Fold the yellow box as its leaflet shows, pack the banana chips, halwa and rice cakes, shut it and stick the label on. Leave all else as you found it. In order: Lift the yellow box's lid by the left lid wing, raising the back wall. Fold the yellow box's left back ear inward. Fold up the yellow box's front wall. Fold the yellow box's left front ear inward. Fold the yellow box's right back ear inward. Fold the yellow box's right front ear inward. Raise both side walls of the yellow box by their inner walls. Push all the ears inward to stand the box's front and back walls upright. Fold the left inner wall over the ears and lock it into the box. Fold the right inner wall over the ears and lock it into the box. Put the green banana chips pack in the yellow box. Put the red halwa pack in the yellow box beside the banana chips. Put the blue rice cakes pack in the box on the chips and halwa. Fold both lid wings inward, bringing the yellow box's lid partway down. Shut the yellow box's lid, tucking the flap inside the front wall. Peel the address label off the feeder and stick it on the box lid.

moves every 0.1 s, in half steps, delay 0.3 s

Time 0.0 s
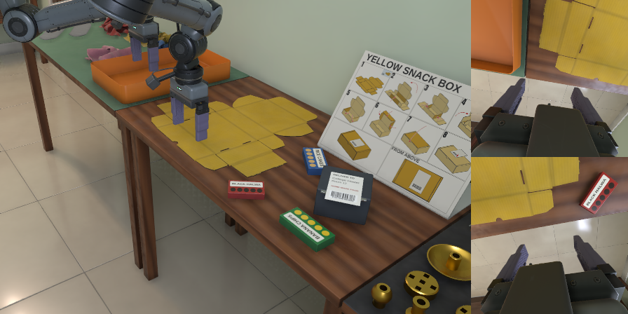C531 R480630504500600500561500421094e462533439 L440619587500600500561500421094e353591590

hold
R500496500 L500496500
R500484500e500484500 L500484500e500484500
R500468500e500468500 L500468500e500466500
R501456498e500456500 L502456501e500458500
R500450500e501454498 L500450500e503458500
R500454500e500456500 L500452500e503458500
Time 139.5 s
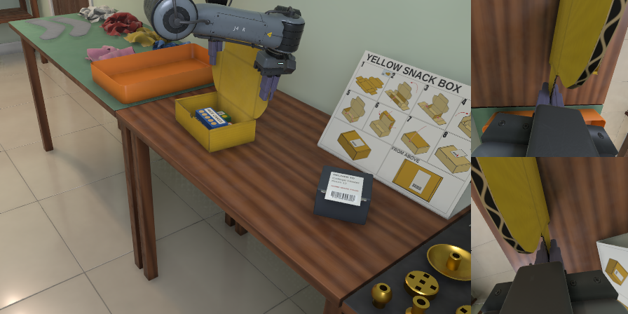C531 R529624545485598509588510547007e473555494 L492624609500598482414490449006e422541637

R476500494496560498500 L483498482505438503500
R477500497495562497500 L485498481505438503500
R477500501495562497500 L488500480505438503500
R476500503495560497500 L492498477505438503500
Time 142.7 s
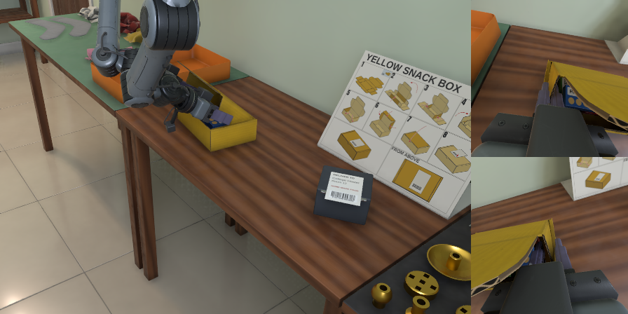C531 R503639542573553543550501413023e476553464 L477639587573553543552498415006e416553610

R489474431468468530509 L503500499
R512468436467458528500
R519460451468448521511
R523450469473442513500
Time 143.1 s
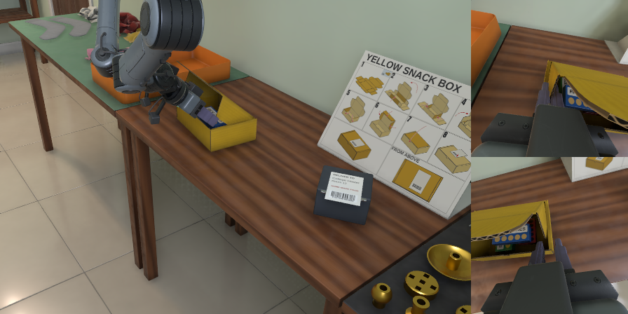C531 R492636531557573538557497418023e481547449 L476639587573553543552499414006e415553609

R523446487477440508511
R522444496480438507500
R523444508482436504513
R523446524484436500500
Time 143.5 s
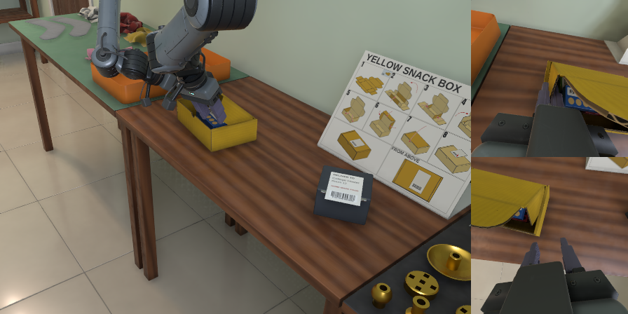C531 R496627520531588535584492446044e502532432 L477639587573553543552498414006e415553609

R520450547488434496513
R521452563493434492500e552506546
R517456575494438490513
R511460576495442493500
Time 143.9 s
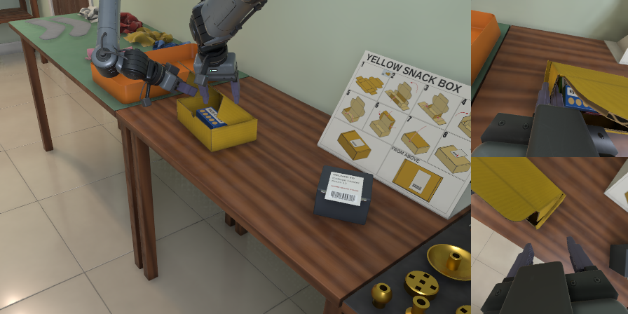C531 R500615522512594532599489492068e517520428 L477639587573553543552498414006e415553609

R496472584497456494500
R475488589497474496500
R457500593498488499500
R450506593
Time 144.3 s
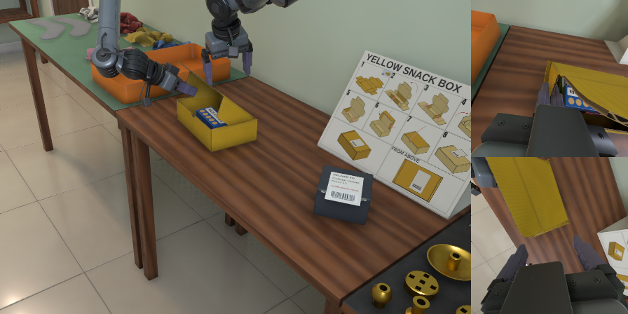C531 R503605537503595532591484539094e526523441 L477639587573553543552499414006e416553609

R448518592
R449532586e474538591
R462532562 L500500500500500500518
R483514527
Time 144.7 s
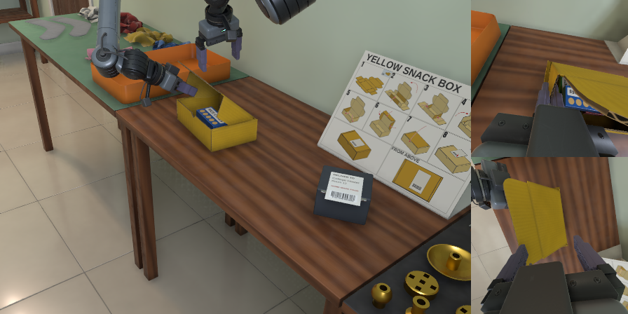C531 R495604557501595531585482550094e525537464 L477639587573553543552499415006e416553609

hold
R501500498
hold
hold
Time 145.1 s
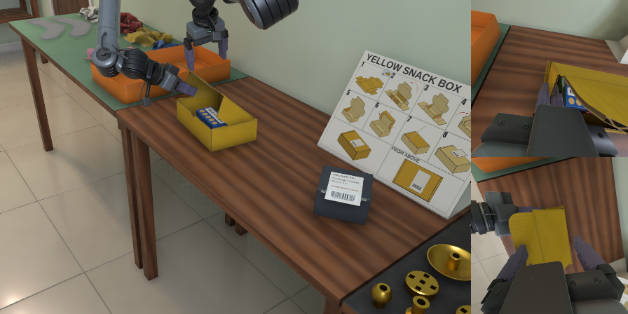C531 R487609570501595531585483550094e521542478 L477639587572554543552499414006e416553610

hold
hold
L479496489496500507500e483498511
L444492470490502522500e449492527
L422490472485510533503e430480554
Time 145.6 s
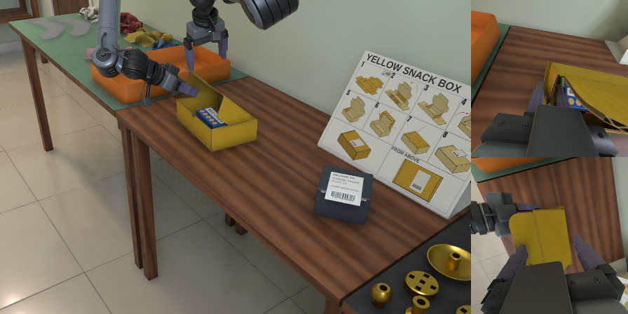C531 R487609570501595531585483550094e521542477 L477639587573553543552499414024e415553609

L427488493483520536500e436464586
L445488518484530539505e457446618
L457490534484538539500e478426638
L471492541486546535507e493414632
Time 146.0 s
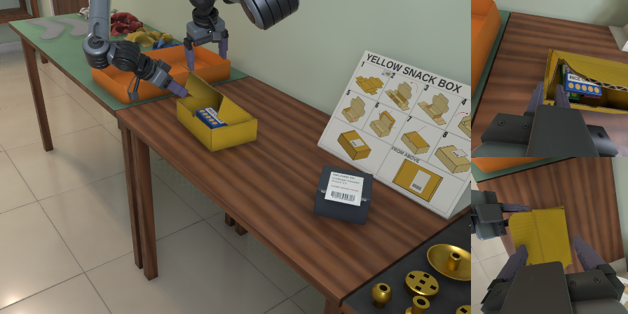C531 R487609570501595531585483550094e521542477 L464637582563569534547500412024e403549621

L488494539491554529500e502414610
L504494534495558522509e514424584
L518496530497560519500e524436565
L525498529499562515508e534448550
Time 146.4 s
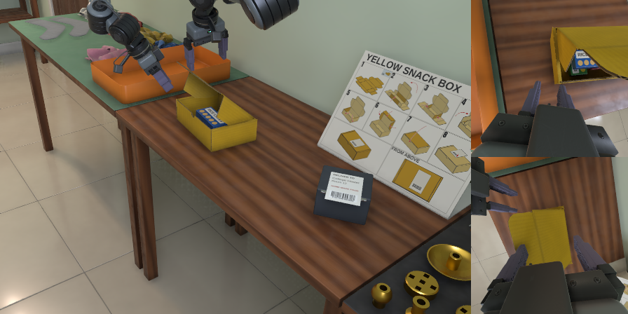C531 R487609570501595531585483550094e521542477 L456635589548587509518500402036e400532648

L528500529500564513500
L530504525501564512511
L537506515501564507500
L544510503504562502511
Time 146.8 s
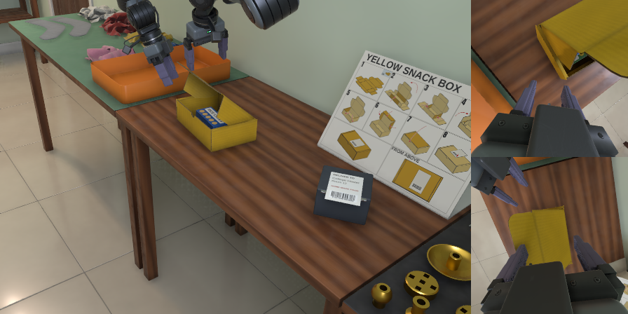C531 R487609570501595531585483550094e521542477 L460634595536592488472498404053e407521659

L546512495503562499500e574500497
L542518489503554499505e574504490
L540524485503540499500e562514481
L527530480501524498500e546520477
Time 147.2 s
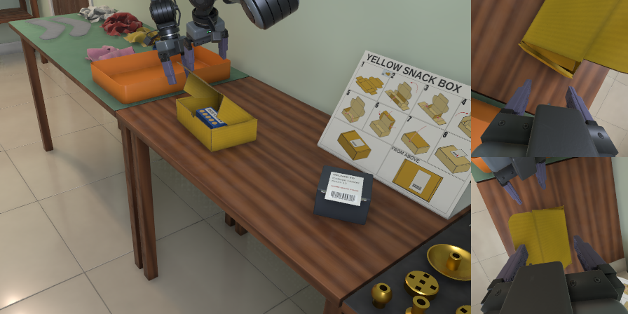C531 R487609570501595531585482550094e521542477 L467635597525594476435498424075e416519661

L516532483501510498500
L507534490
L503532495
L501522498
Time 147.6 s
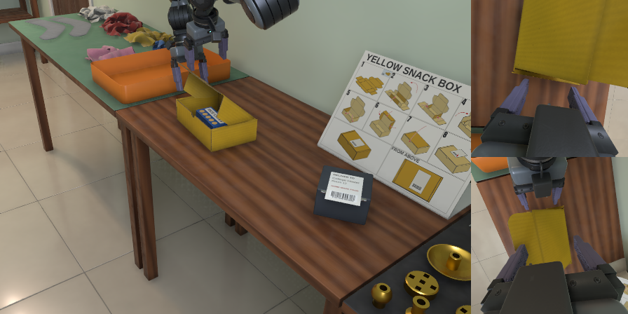C531 R487609570501595531585483550094e521542477 L476641594518594471414500449080e431523656

L499520502
hold
hold
hold
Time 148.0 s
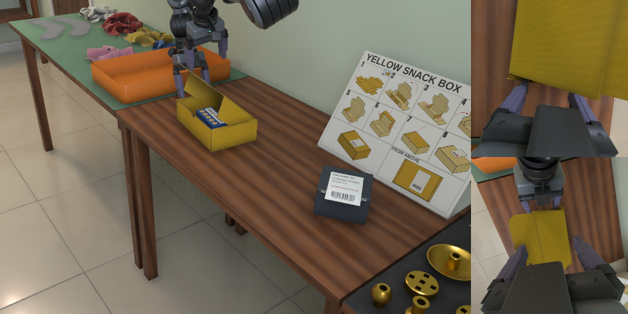C531 R487609570501595531585483550094e521542477 L477645592518594470414500449080e431524654

hold
R502500496
hold
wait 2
R482530488502500496500
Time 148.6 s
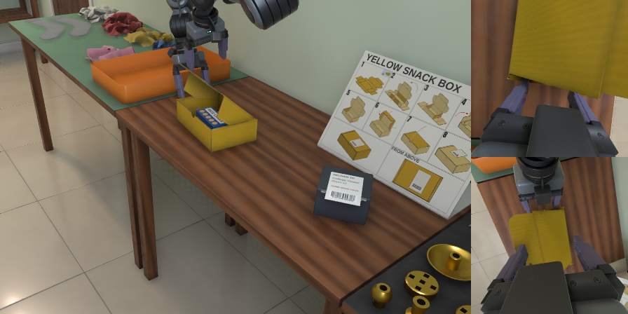C531 R487609570501595531585483550094e521542477 L477645592519593469414500449080e431525654

R464560478504500493500
R462574473505500491500
R468576476506500489500e523488526
R473578479506500489500
R479576484507500488500
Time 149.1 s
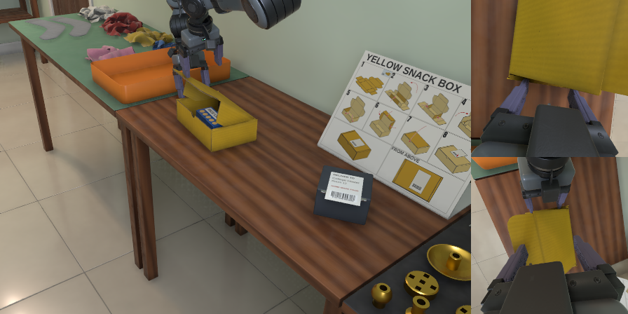C531 R483616568504595532584480550094e522541476 L477645592519593469414500449080e431524654

R488570489508498489500
R497562494509498487500
R507554499509500482500
R515544506509500482500
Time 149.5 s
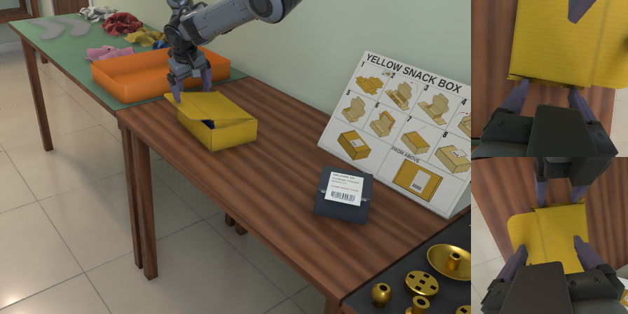C531 R477633564511592536582471549094e524541484 L477645592519593469414500449080e431525654

R513528505506500489500
R504516497
R478514481498500499500e486508509
R456514467497500501500e481510506
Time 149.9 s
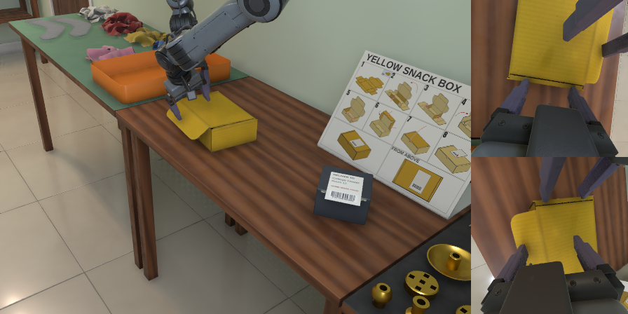C531 R477644565521588543578458547093e520543492 L477645592519593469414500449080e431524654

R464508474499502502500
R486502488
hold
hold
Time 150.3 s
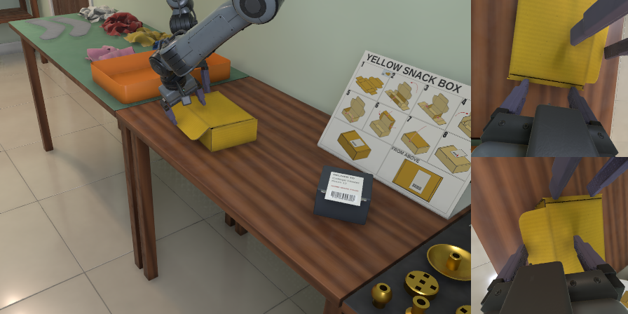C531 R473646562521588542578459547094e518544493 L477645592519593469414500449080e431525654

hold
R515496506496498507500
R529490513494496511500
R534484513500498500500
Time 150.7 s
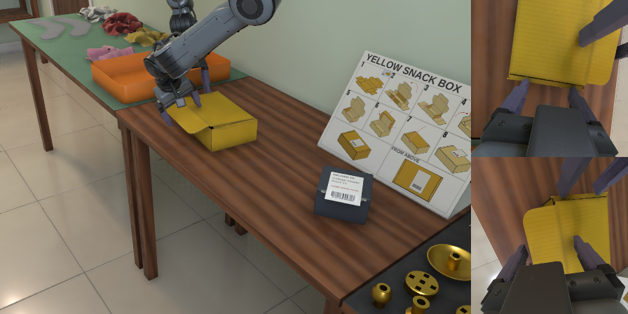C531 R471646560521588542579459546094e517545493 L477645592519593469414500449080e431524654

R524482511507500488500
R525488513511500479500e498498529
R528490515514500478500e489504524
R533486518e496502500
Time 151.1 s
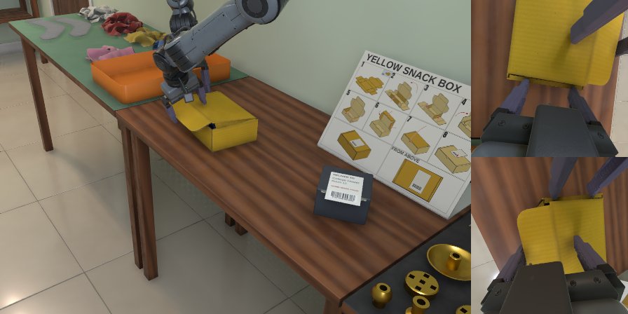C531 R475644562518589542579461548094e520543490 L477645592519593469414500449080e431524654

R539478521501502498500e509498475
R542480523495502509500
R538486523492500516500
R538492523488500518500
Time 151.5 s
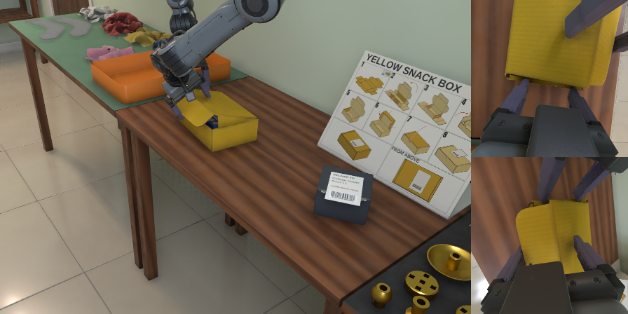C531 R479641565527584547574451546094e519543493 L477645592519593469414500449080e431524654

R495504497502500496500 L501500498500500500500
hold
hold
hold
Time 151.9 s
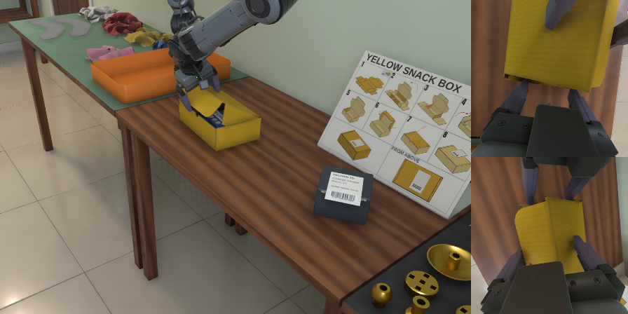C531 R485637569520588542578459548094e523542485 L478645593519593469414501448080e431524655

hold
hold
R500502500
hold
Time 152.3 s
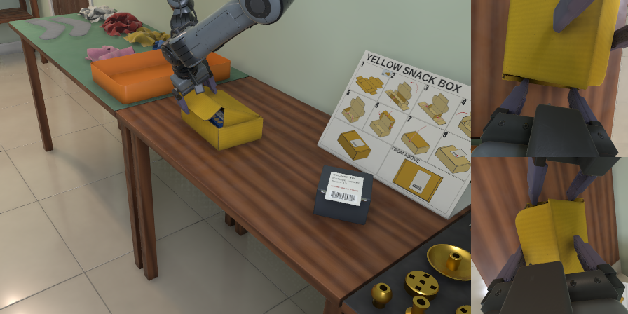C531 R483638567523587544576456547094e522543488 L478645593520593469414501448080e431524655

hold
L502506501502498501500
L502512501503496504500
L500518500503496504500
L499522502503494504500
hold
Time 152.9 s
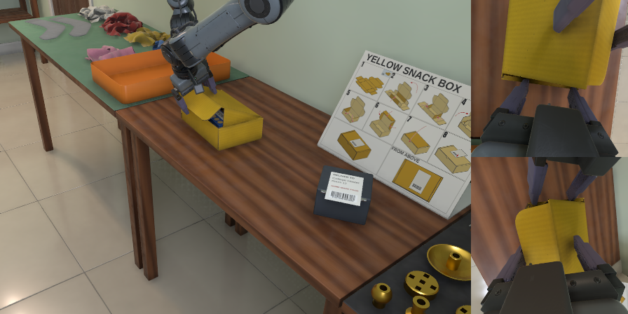C531 R482638567523587544576456547094e522542487 L478645593519593470415501448080e431525654

hold
R509496505506498494500
R516492509509498487500
R518490512508498489500
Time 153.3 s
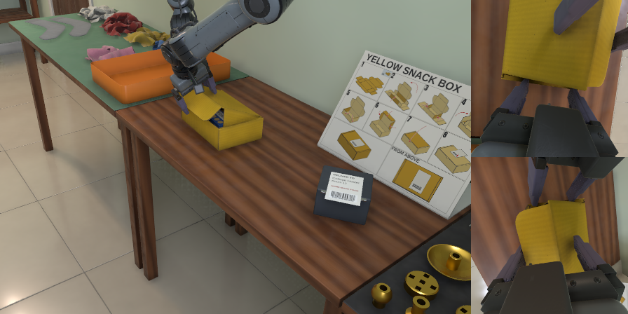C531 R482638567522587544576456547094e522542487 L478645592519593470415501447080e431525654

R517494511
R519496510
R519496510
R514496508500500500500
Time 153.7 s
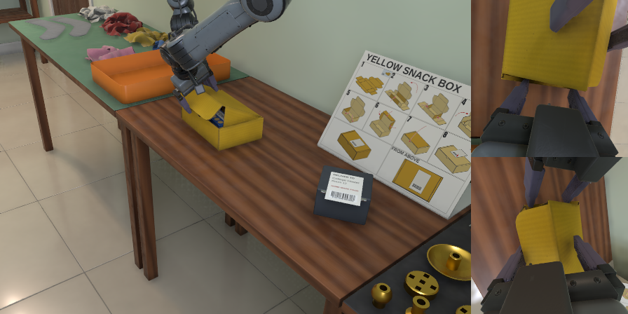C531 R484637569527583549572449547094e523542490 L478645592519593470415501447080e431525654

hold
hold
hold
R511502508497500505500
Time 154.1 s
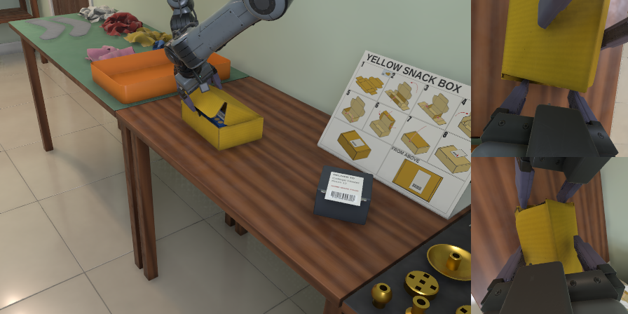C531 R487636570526583549573450547094e524541490 L478645592520593470415501447080e431525654

R518502512492500511500
R522502514491500513500
R522504514492500516500e505496487
R521506511491500518500
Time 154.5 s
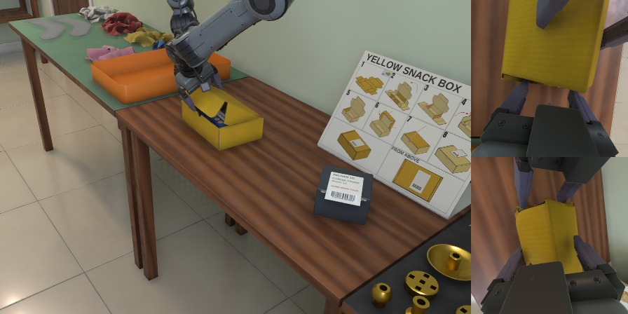C531 R487637571525584547573452548094e524541489 L478645592520593470415501447080e431525654

R519508510488500518500
R514512508488500518500
R513510505488500518500
R508510502488500518500
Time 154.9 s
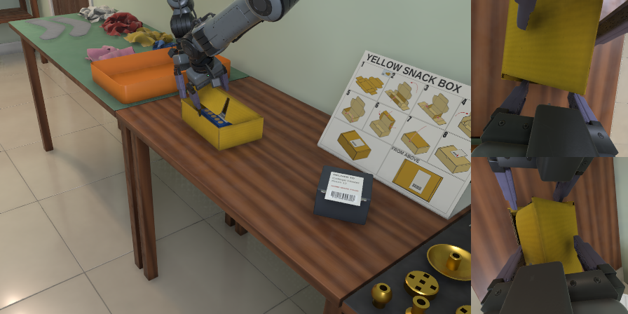C531 R491638573514590541578464551094e524540485 L478645592520593470415501447080e431525654

R504512500489500517500
R500512496492500511500
R497510494
hold
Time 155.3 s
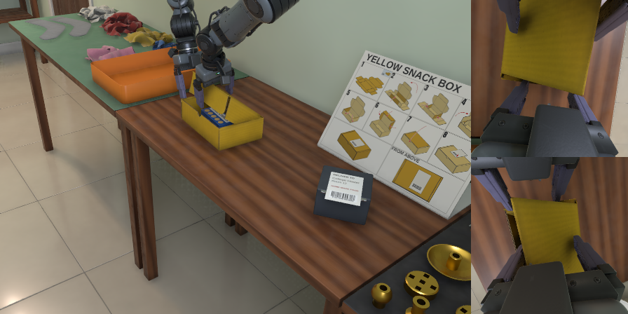C531 R494639575502595533582480554094e523541486 L478645592520593470415501447080e431525654

hold
R497510494497500505500 L495494509503496504476
L494464515501496503460
L499434515496498500460
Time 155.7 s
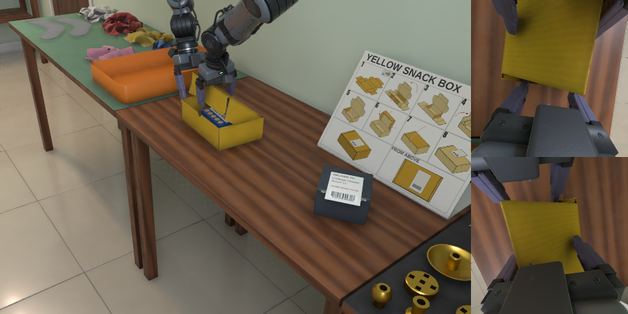C531 R494640575499595530583484554094e522542487 L478645592520593470415501447080e431525654

L501418514491498495460e471448541
L510418503489498494500e476452537
L522426489488500493460e485466524
L535450469489500494460e508488506
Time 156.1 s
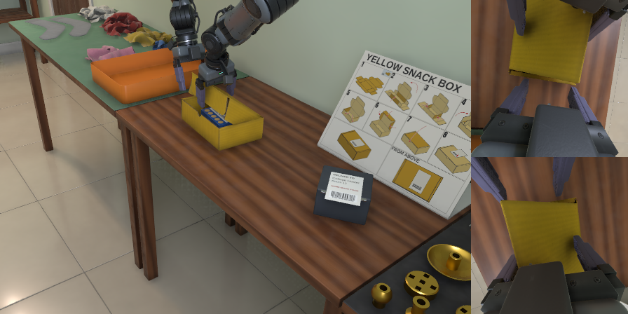C531 R494640575498595531583484554094e522542487 L477637595520593469416500446080e427520659

L540478455493500496460e528508490
L534500453
L520514463
L503522474
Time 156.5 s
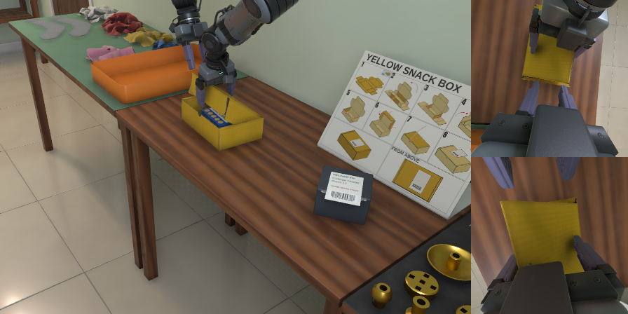C531 R494640575498595531583484554094e522542487 L482621593524589462416500445040e425513664

L493522483
L494512490
hold
hold
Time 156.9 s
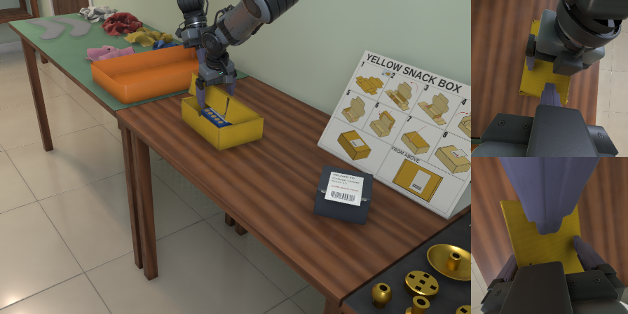C531 R494640575498595531583484554094e522542487 L487623585525589461416499445000e430517660

hold
L496508498
R497508494 L493514496
R495508493495502504500 L490516493
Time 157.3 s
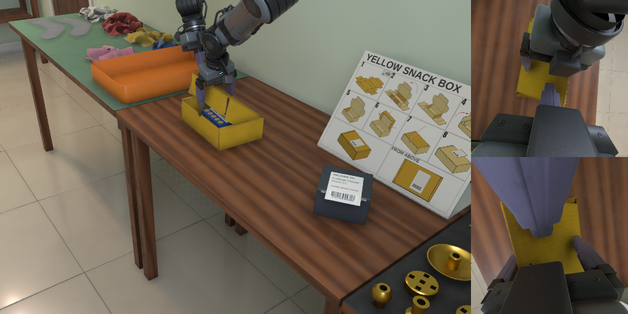C531 R494640575498595531583484554094e522542487 L486625583525589461416500445000e431519659

R493508492 L490518493
R493506492 L492520494
R494504490497500505500 L491522495
R491504491 L491524495
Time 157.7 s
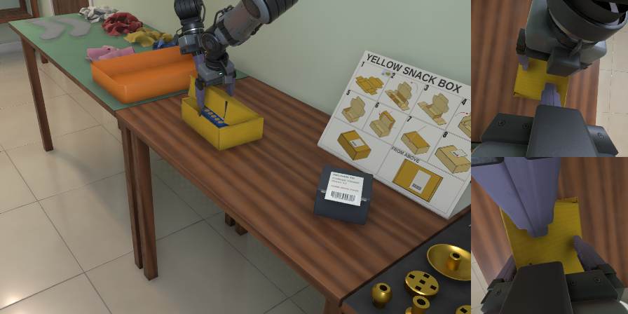C531 R493640575498595530583485554094e522542487 L485627583525589461416499445000e430520658

R493504492494500506500 L491526495
R491504491493502510500 L491532495
R491504491493502512500 L489540494
L491538495
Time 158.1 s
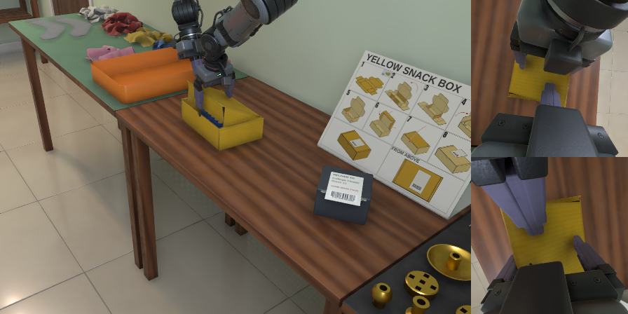C531 R492641574497595530583486554094e522542487 L483631582525588460416499445000e430522657

hold
hold
L496520498
hold
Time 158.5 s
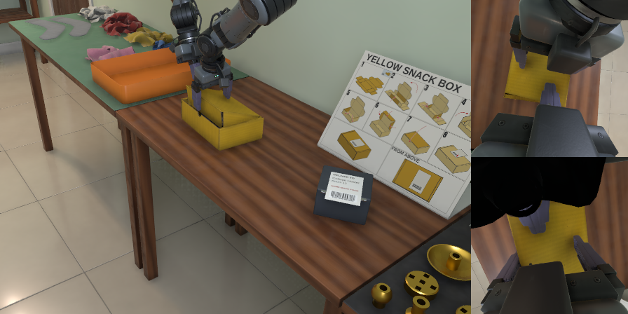C531 R491641573498595530583485554094e521543486 L482633581525588460416499445000e429524656

R502500501
hold
R501496498
R496484495
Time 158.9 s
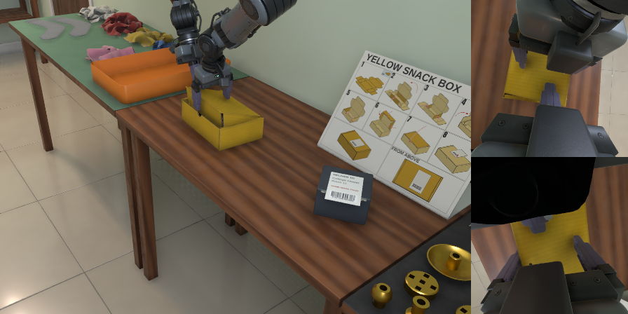C531 R491641573497596529583486554094e521543486 L482634581525588460416499445000e429524655

R494470490 L495520497
R493458487 L492520494e506508492
R491458475495500504500 L490524493e507510488
R494462460 L490526490e500514487
R498466449 L487528491e499516486
